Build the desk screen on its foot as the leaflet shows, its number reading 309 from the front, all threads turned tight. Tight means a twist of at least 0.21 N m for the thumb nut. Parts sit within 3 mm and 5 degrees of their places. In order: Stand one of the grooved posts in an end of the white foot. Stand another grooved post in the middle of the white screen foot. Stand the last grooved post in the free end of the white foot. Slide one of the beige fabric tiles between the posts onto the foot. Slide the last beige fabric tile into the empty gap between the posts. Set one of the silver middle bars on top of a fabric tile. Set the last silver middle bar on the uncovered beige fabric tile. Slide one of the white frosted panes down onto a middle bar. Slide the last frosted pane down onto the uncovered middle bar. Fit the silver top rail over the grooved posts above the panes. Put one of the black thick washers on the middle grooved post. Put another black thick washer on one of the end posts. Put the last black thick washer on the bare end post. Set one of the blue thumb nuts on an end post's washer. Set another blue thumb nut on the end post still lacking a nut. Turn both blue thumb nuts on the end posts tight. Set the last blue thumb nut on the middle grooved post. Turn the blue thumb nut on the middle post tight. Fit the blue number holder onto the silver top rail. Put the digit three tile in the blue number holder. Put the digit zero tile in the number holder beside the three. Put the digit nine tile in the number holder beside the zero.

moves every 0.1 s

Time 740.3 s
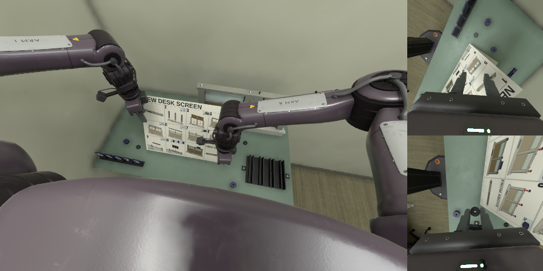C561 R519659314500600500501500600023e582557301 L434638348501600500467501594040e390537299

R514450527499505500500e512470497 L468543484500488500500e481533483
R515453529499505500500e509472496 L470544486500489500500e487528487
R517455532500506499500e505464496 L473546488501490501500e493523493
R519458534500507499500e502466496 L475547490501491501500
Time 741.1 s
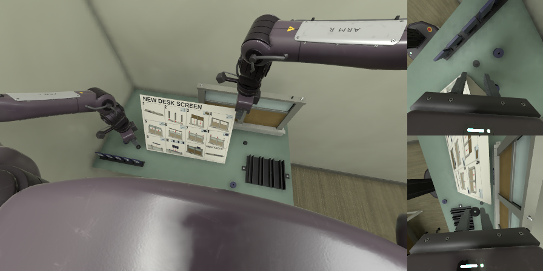C561 R534622346500600499523501597023e586530297 L413678339500600499444501583040e384556292

R521476542500508500500e479486504 L493514496501497500500
R521486546501509500500e471493509 L498505498
R519493549501509499500 L500501498
R517501546501508499500
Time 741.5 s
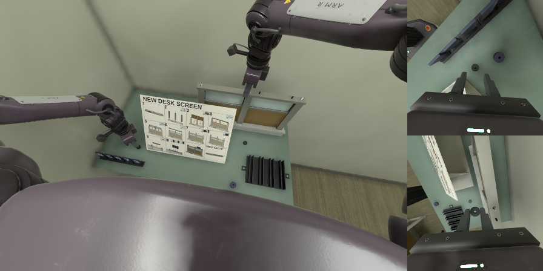C561 R542617367500600499536501593023e575527300 L411680339500600500443500582040e384558293

R515504540501507500500
R511504528501505500500
R506502515501503500500
R503500504 L501498498
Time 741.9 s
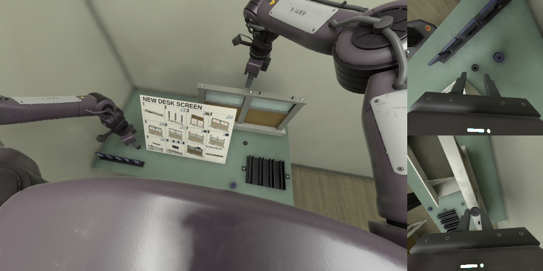C562 R546618378500600499542501591023e561535304 L411681339500600500443500582040e385558291

hold
R502500496
hold
hold
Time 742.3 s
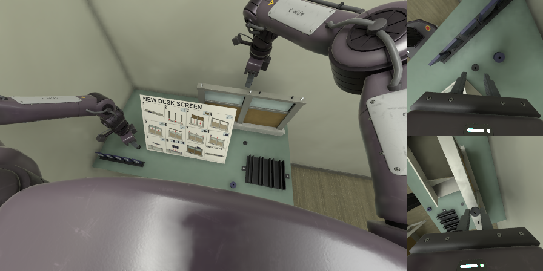C561 R546618379500600500542500591023e560535305 L411680339500600500443500582040e384558292

hold
R501500496
R501500494 L501499499
hold
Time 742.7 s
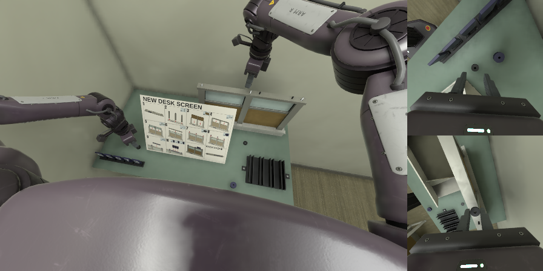C561 R546619379500600500542500591023e561535304 L412680339500600500443500582040e385558292

hold
hold
hold
R504501494500501500500 L501502498
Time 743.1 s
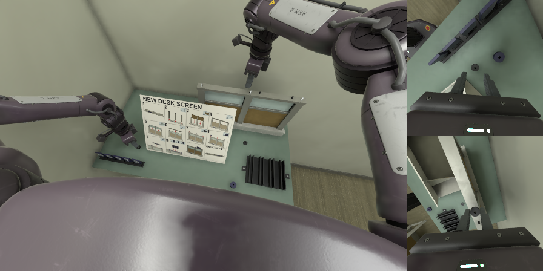C561 R546619379500600500542500591023e561535304 L411680339500600500443500582040e385558292

R508502492 L501506498
R511504491500501500500 L500511498
R510506492 L500516499500501500500
R507508494 L500519498
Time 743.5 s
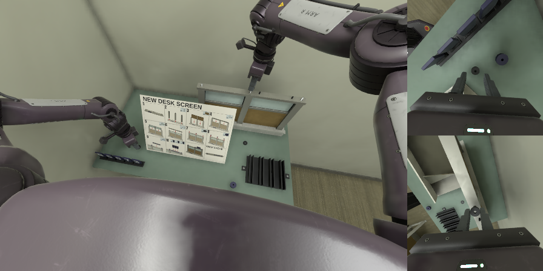C561 R550621376500600500543500590023e567535304 L411687339500600500443500582040e386560294

R502508496 L500520499
R500508497 L500516499500500500500
R500508497 L500511499500500500460
R501508496 L501506499
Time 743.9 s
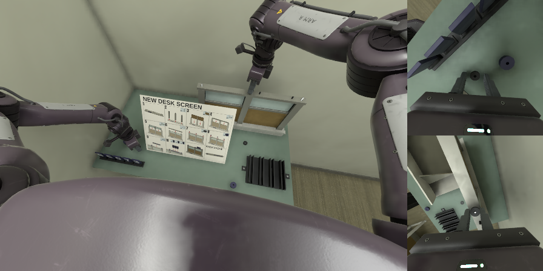C561 R550625376500600499543500590023e567537304 L411694339500600500443501582040e390564297

R502508496 L501502498
R502506497
R501503497
hold
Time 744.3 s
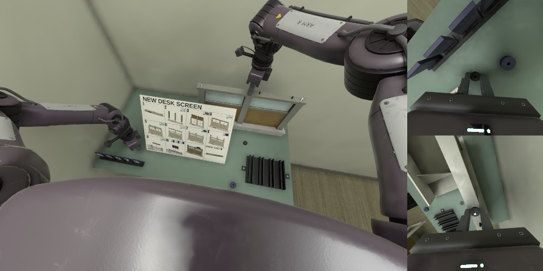C561 R550627376500600500543500590023e567538304 L411694339500600500443500582023e390565297

L500499499
hold
hold
R501501498500500500517
hold
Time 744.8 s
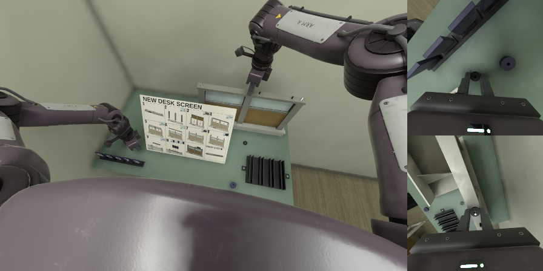C561 R550627376500600500543500590023e567538304 L411694339500600500443500582023e390565297

R501501497
hold
hold
hold
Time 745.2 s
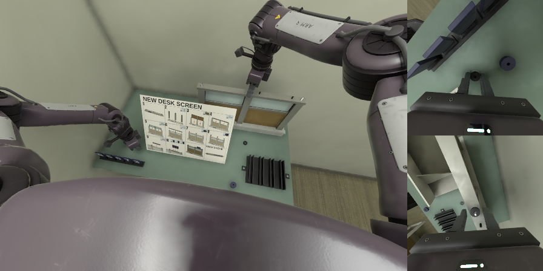C561 R550627376500600499543500590040e567538304 L411694339500600500443500582023e390565297

R501497497 L501498499
R501492497 L501492498
R502486496500501500500 L500484498
R503480489500503500500 L500470499
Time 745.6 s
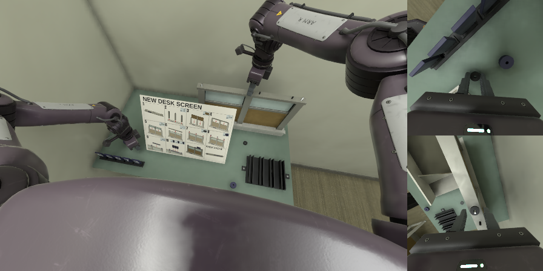C561 R550625376500600499543500590040e568537304 L411691338500600500443500582023e388563296

R504479481500505500500 L502458500
R507489469500508500500e531485489 L509450500500501500500
R509503458500510500500 L517447499499502501500
R510519453500511500500 L529450502499504501500e499485501
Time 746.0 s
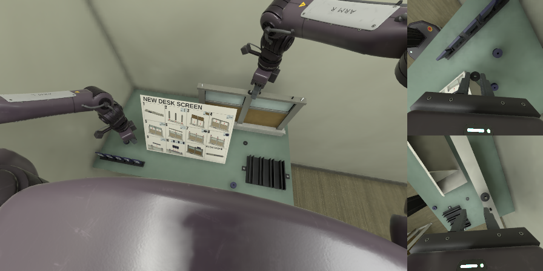C561 R553620364501600500553500585040e584530299 L415671339500600500445500583023e383555289

R510533454500510500500 L539456503499505500500e507489512
R508543463500508501500 L545460505499506500500e512490519
R507548474500506501500 L548462506500507500500e516490523
R505554484499504500500 L549463507500508500500e520489526
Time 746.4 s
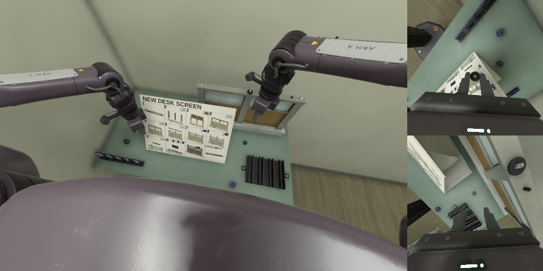C561 R556638349500600500564500577040e596538294 L433652342500600500452500588023e385550295

R502558491 L549463508500507500500
R500560495 L548464510500507500500e531483531
R501559498501500500500 L549464512499508500500e535475531
R501554498 L549463514500509500500e541469529
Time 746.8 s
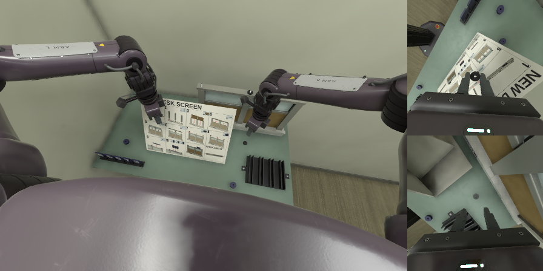C561 R556665346501600499565500576040e593553297 L454637347500600500463500593023e397542307

R501546498 L549464515500508500500e545466525
R501531499 L547466518500508500500e547471522
R501519498 L546470521500508500500e548476518
R500508499 L544477527500508499500e553480516
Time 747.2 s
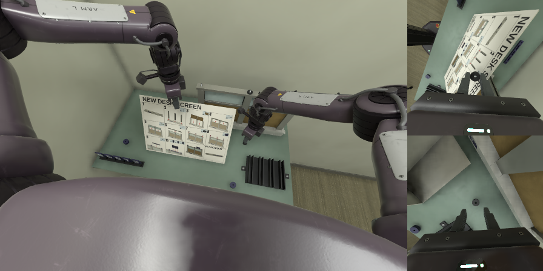C561 R556679346500600499565500576040e588563298 L472624354500600499474501596023e416529316

L541485535500508500500e557490515
R500499499 L539493542501507500500e562501514
L538498545501507500500
L533500542501506500500
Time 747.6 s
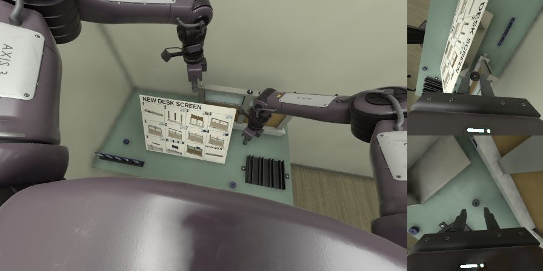C561 R556681346500600500565500576040e588563298 L492618374499600499486501599023e442527322

L527501534501505499500
L518501522501504499500
L509501511
L502500504
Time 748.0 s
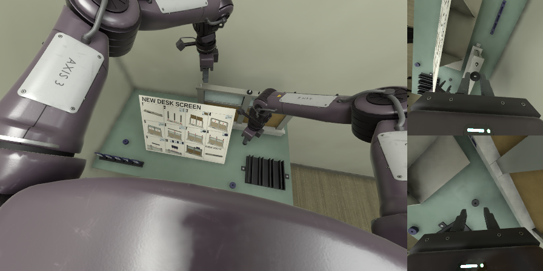C562 R556681346500600500565500576040e587563297 L501619386500600499492501600023e460533322

hold
hold
hold
hold
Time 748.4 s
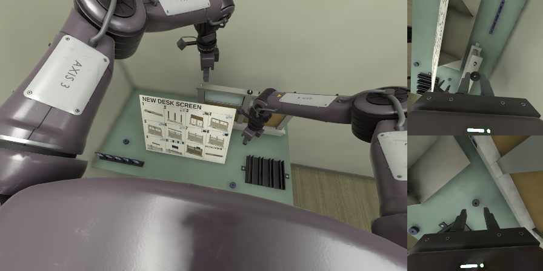C561 R556680346500600500565500576040e588563298 L501618387500600500492500600023e462534322

hold
R500499499 L498500496
R499498500 L496500495
hold
hold
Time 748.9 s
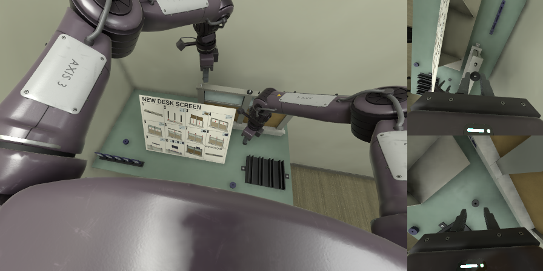C561 R556680346500600500565500576040e587563298 L500619386500600499492501600023e461533322

L498500497
R500499499
hold
R500502499 L495500496
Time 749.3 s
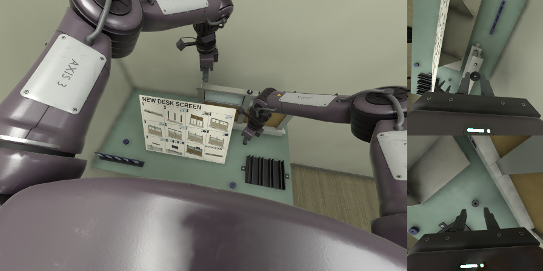C561 R556680347500600500565500576040e587563298 L500619386500600499492501600023e461533322

R500505499 L491501496
R499511499 L489503496
R499516499 L488505495
R499519499500499500500 L491507496
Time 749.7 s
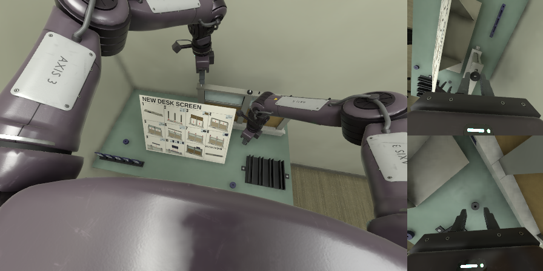C561 R556686347500600500565500576040e585566298 L496621385500600500492500600023e456533323

R500520499 L496508497
R500517499 L499509497
R501512499500500500460 L500508498
R501507499 L499508498
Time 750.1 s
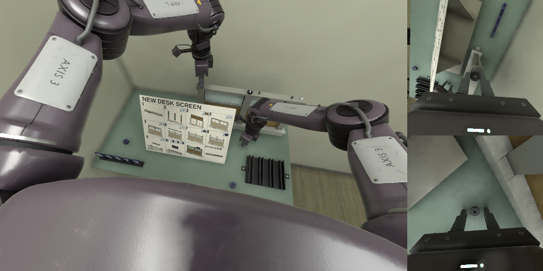C561 R556693347500600499564500576040e581572298 L496625385500600499492501600023e455535324

R499503499 L499508497
L499506497
L499503498
L498501498
